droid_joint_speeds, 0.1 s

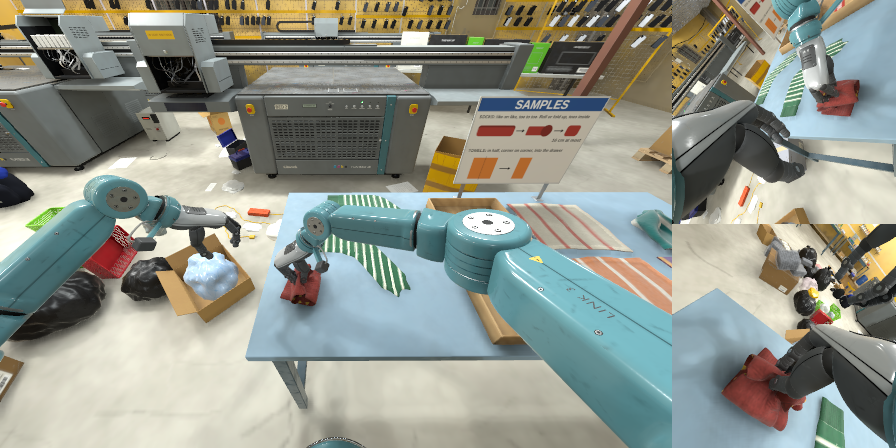R joints 84 -2 -100 60 97 -48 -26, 494 104 870, -2 -13 -99, 12 98 -13, 4, tips 14 31 125, 21 50 126, 1 51 125. L joints 47 52 -30 100 75 -75 -19, 516 280 972, 0 0 -100, -68 73 0, 46, tips 15 -16 125, 21 -77 125, 5 -77 125. Torso joints 321. Base. Head 0 42. Camera 147 0 1384, 74 0 -67, 0 -100 0

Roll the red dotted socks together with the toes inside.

[-0.19, -0.05, 0.26, -0.11, -0.29, -0.16, -0.02, 1.00, 0.000, 0.000, 0.000, 0.000, 0.000, 0.000, 0.000, 0.000, 0.000, 0.00, 0.00, 0.00, 0.01, 0.00, 0.00, 0.01, 0.52, 0.000, 0.000, 0.000, 0.000, 0.000, 0.000, 0.000, 0.000, 0.000, -0.002, 0.000, 0.000, 0.00, 0.00, 0.00]
